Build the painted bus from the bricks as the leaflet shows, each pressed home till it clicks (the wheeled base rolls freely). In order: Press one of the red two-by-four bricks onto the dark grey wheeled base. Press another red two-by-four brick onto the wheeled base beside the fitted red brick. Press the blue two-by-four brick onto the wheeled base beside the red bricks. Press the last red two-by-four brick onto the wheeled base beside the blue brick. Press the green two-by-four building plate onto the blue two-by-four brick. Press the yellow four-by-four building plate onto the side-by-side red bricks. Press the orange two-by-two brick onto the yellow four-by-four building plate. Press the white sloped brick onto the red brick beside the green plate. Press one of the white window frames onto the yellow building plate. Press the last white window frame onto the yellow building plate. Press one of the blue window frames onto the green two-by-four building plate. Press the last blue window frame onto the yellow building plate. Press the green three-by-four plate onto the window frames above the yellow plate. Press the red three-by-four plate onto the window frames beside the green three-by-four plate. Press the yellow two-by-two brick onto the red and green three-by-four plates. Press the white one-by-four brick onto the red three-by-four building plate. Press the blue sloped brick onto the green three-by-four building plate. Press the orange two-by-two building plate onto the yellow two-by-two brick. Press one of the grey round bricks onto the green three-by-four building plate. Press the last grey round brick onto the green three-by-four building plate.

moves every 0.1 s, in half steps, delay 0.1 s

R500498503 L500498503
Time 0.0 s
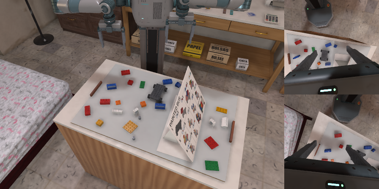C548 R448692528500600500600500490128e371636562 L548675514500600500600500490128e629623532

R498504496500516500500 L507500501503492497500
R497512485500544500500 L515504497508478491500
R493522471500568500500 L525510492511464486500
R489532457500580500500 L534514487515456484500
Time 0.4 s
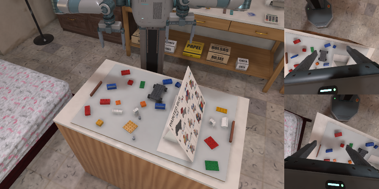C548 R447694526500600500596500472128e371636562 L549676514504600504600496500128e628622532

R486540447500584500500e507514488 L542518483518454484500
R484546440499586502500e507516488 L551520479518454484500e501504498
R482548436499588502500e510518485 L552522478519454487500e503490505
R482550436497588500500e511522483 L555522478520454488500e505490507
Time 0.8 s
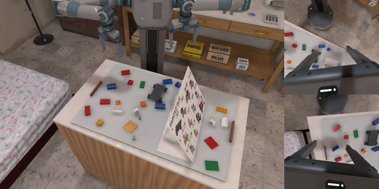C548 R445701516500600501572501431128e372639560 L557679510510598516596487524128e628623532

R481550435497588500500e512522482 L554522475520454488500
R481550435497586500500 L554522475520454491500
R482550434500586500500 L552522475522454492500
R482550434500586500500 L552522475522454492500e506510499
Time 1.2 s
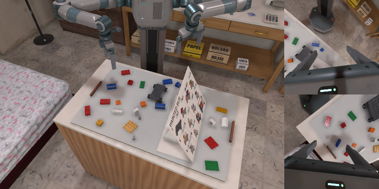C548 R441709506500600501531501405128e374642557 L565683506509595530586477546128e630624532

R482550434497586500500 L550522474522454495500e503504500
R481550435497588500500 L550522474522454495500e503506500
R481550435497588500500 L547522474523454498500
R481550435499588502500 L547522474523454498500
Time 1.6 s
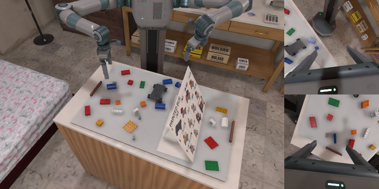C548 R439717495500600500483501402128e377646553 L573687501502590544571468563128e631625533

R482552434499586502500 L546522473523454501500
R483550432499586502500 L544524471523454503500
R482550436497586500500 L543524473523454503500
R483546439497586500500e531524471 L541524472522454505500
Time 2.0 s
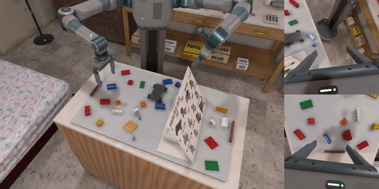C548 R436726483500600501439501421128e382651549 L580691496488583554553459574128e633631532

R483544445497588500500e533520473 L540526470522454505500e501524496
R485536452497588500500 L538526469522454508500e499542489
R489530460497586500500 L535528467521454509500
R490524468499586502500 L535528467520454511500
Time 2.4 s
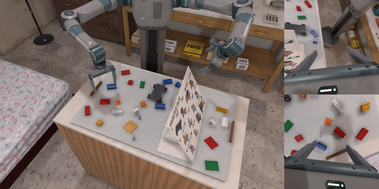C548 R433733475500600500409500459128e386654545 L586696491470575559535451580128e635637532

R494516479500570500500 L532528464518454512500
R496508489500544500500 L532530464519454515500
L530532463517454517500
L529534462517454517500
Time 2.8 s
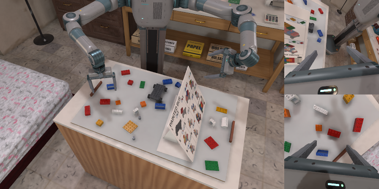C548 R433735472500600501401500489128e388655544 L592701484449565556518444581128e636646531

L526536459514454517500
L523538459514454517500
L521540458513454519500
L519540458512454520500
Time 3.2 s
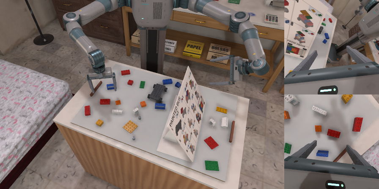C548 R433735472500600500401500489128e388655544 L596707477430555546503438578128e636655531

L516536459511454522500
L515532463509454520500
L512526466508454522500
L511522468507452524500
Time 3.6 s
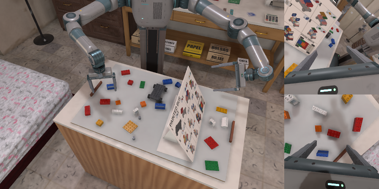C548 R433735472500600500401500489128e388655544 L599713470415543529492433574128e638665533

L508516471504452524500
L507512475504452524500
L505506481502462520500
L503500490501476511500
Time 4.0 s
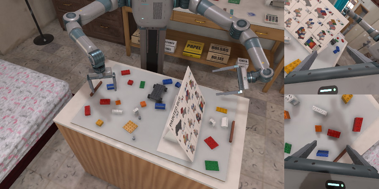C548 R433735472500600500401500489128e388655544 L600716465405531507482430569128e647670541

hold
hold
L497498503
hold
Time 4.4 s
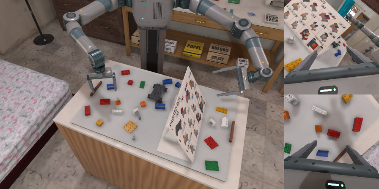C548 R432735472500600500401500489128e388655544 L600716464404529502481429568128e649670543

hold
hold
hold
R496496505 L495496506
hold
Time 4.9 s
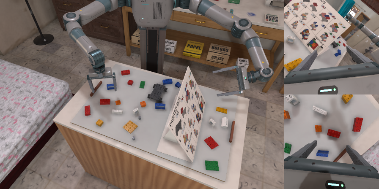C548 R433735472500600500401500489128e388655544 L600716465404529502480429568128e649670544

hold
L496496505
hold
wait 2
B504505496
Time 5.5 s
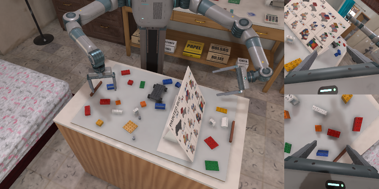C548 R432735472500600500401500489128e387655544 L600715465404529502480429568128e649670544

B513516488
B523529480
B530537474
B533540472
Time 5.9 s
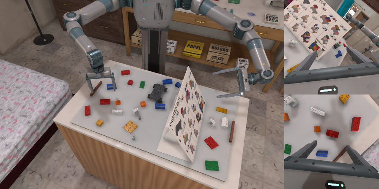C548 R432735469500600500400500494128e392655541 L599715454405529506483430569128e653670526

B531538473
L498492509 B525530478
B515518486
hold
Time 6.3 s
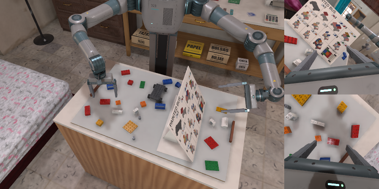C548 R435735460500600501400500501128e398655537 L600716433405528514489429570128e659670506

hold
hold
hold
hold
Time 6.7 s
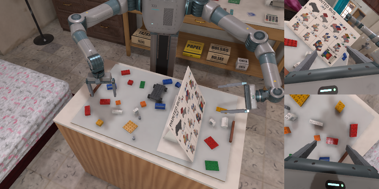C548 R433734462500600500400500502128e397655538 L599714434405529514489430570128e658670506

hold
hold
hold
hold
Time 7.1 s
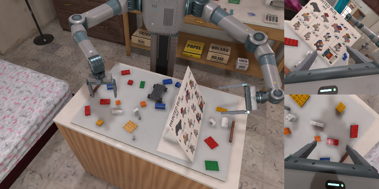C548 R434735460500600501400500501128e398655537 L599716433405529514489429570128e658670506

hold
hold
hold
hold
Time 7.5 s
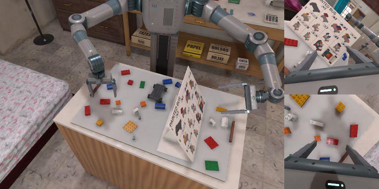C548 R434735461500600500400500501128e398655537 L599715433405529514489429570128e658670505

R495514503500502500460 L502500535499510494460
R492526504500502500460 L507504570497518487460
R491526505500502500466 L512506608496526483475
R495516503 L517508633494530482500
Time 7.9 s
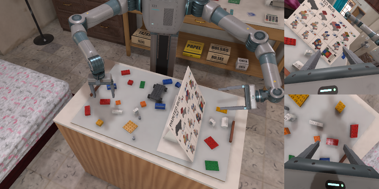C548 R433737461500600501400500502086e398657537 L600716439407532519490430571087e663667509

L519510650494534479500
L520512656494536479500e562466566
L516512658492538478500e556468564
L508514657491538480500e550470562
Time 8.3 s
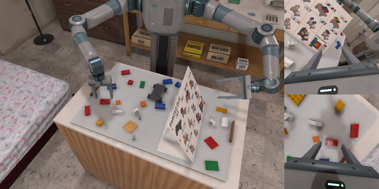C548 R433739461500600501400500503086e398657537 L603718462416543534496434575085e674662521

L494514655488540480500
L478514653488540480500
L455514644487542479500
L435514630485542480500
